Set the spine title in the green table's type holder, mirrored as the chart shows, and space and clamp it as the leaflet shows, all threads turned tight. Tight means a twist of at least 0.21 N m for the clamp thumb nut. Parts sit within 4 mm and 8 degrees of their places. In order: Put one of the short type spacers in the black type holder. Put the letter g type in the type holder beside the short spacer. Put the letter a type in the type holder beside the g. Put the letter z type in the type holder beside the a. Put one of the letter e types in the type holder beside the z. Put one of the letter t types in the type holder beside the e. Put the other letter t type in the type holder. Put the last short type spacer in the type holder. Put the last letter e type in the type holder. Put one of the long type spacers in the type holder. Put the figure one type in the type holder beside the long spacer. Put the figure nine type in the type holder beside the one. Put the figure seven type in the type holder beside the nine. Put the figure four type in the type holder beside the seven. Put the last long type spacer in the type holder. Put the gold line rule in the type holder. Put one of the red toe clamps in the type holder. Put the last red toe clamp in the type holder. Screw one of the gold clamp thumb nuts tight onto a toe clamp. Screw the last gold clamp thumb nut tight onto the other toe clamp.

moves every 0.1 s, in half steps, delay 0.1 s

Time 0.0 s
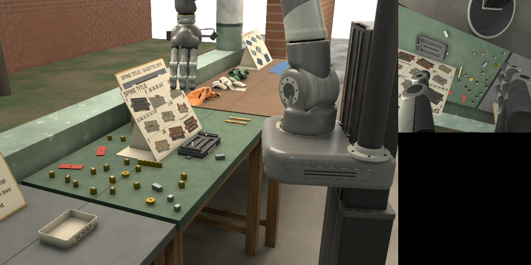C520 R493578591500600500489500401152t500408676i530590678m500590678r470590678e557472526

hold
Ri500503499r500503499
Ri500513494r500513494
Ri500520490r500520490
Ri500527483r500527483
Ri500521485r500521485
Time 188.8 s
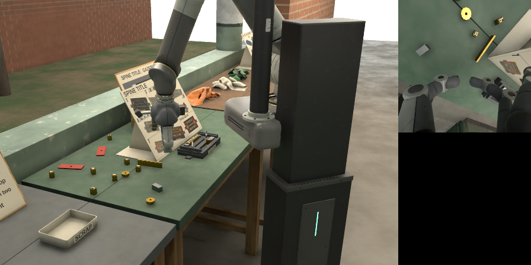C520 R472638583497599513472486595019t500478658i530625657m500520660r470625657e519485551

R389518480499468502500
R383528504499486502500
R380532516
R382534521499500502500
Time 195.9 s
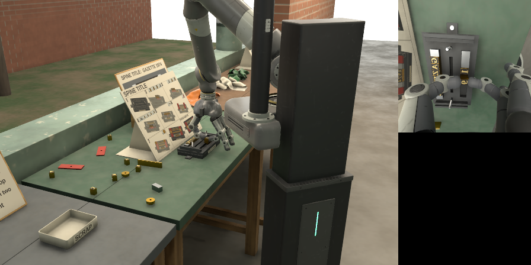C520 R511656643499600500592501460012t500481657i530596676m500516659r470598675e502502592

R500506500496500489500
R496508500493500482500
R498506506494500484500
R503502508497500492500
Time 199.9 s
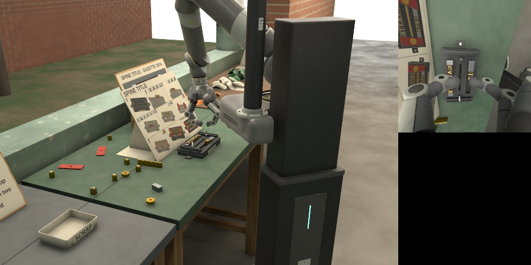C520 R508643654511599495591488460017t500479658i530625657m500519660r470625657e497501591

R498480499500484500500m500501500
R494456498498464499500t500499500m500502500
R490426493498438499500
R484402491496416498500t500498500m500502500
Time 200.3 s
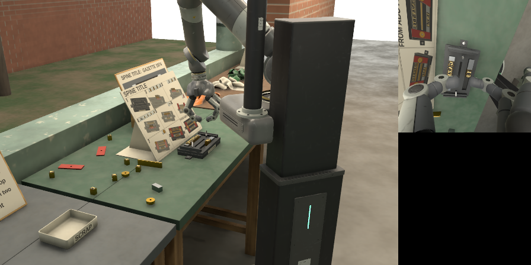C520 R507636653512599497597488479018t500478658i530625657m500520660r470625657e501497589

R478390491494406498500
R470390494494400498500t500498500
R450398496495400496500
R427410497498402495500
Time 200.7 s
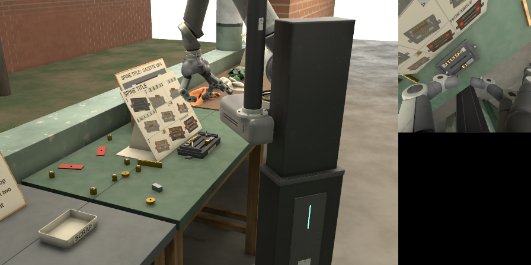C520 R502612652512599503586488550022t500477658i530625657m500521660r470625657e520481581

R404430500498408495500
R390450503498416495500
R380468505500426496500
R378478504499434497500
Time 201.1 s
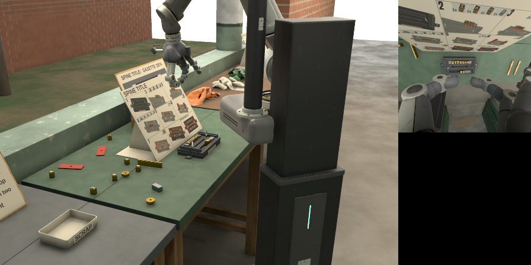C520 R480598652511599511534486593022t500476658i530625657m500521660r470625657e527477580

R378480504499438497500e447530508
R378482506501438498500e446532509
R378482504500438500500e452532516
R380482505500438500500
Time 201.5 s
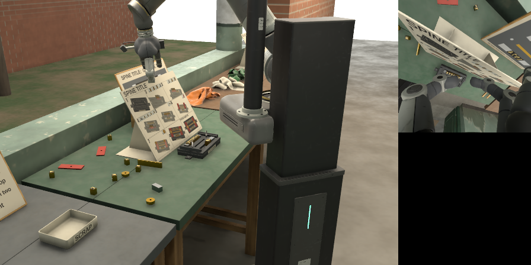C520 R453594653507599515486486598022t500476658i530625657m500521660r470625657e515484582

R381482508502438501500
R379482507502436501500
R378486506502434501500
R380492510504430502500
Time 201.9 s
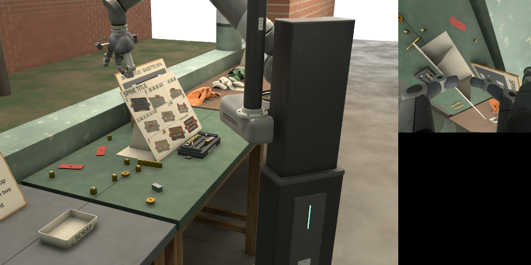C520 R426590654501598517440486579022t500476658i530625657m500521660r470625657e505493587

R392510512504418502500
R410534516504406502500
R441560520503400503500
R471580522505400504500
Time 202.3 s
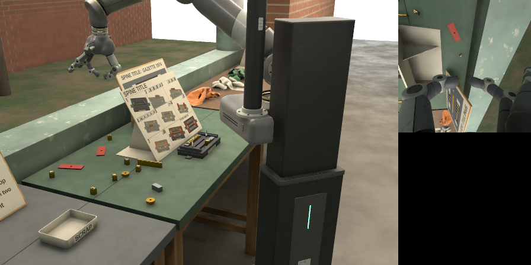C520 R403594657490598516404486525022t500476658i530625657m500521660r470625657e495505597

R495592522504402506500
R510598522502406505500e516516564
R517600522502410505500
R517602521502412505500
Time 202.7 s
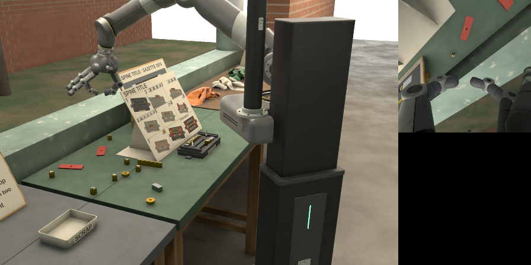C520 R402615662480598507413485453022t500476658i530625657m500521660r470625657e497510611

R517598522500414504500
R517596522500416504500
R515594522499418506500
R512590518498422506500e513592571
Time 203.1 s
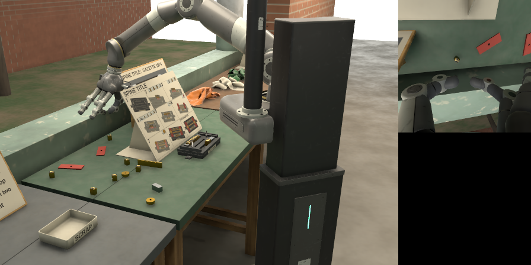C520 R406637666477597493461484409022t500476658i530625657m500521660r470625657e499522628

R510582517498430504500e507596555
R505564513500450504500e498576534
R499544506499468502500
R496528500499482502500
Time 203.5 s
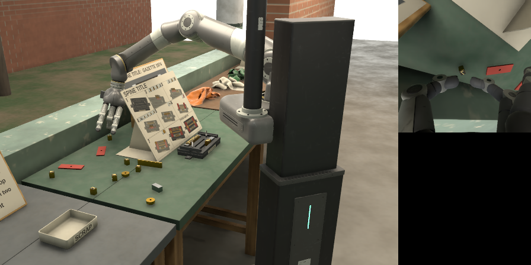C520 R407653669481596482507483402022t500476658i530625657m500521660r470625657e500542640

R493520497500492500500
R496510498
R498502499
hold
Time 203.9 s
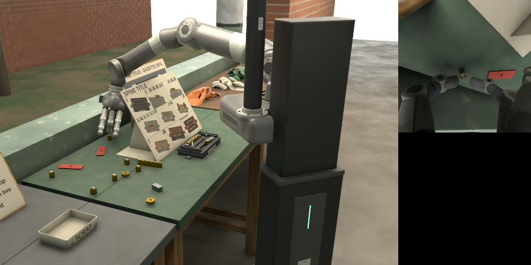C520 R406656669482596480513482402022t500476658i530625657m500521660r470625657e498549640

hold
hold
R500512500
R498524499499498502500t500501500
R497528497m500499500
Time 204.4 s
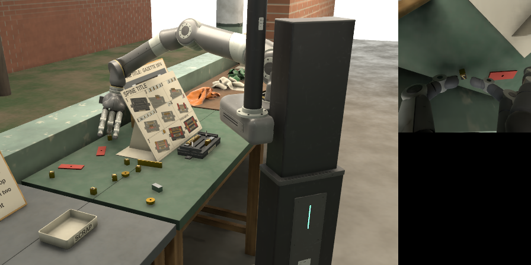C520 R406658669482596480513482402022t500476658i530625657m500521660r470625657e498549640

R494524498t500505500m500496500
R497516497t500505500
R500506500m500495500
R502500501t500503500m500495500
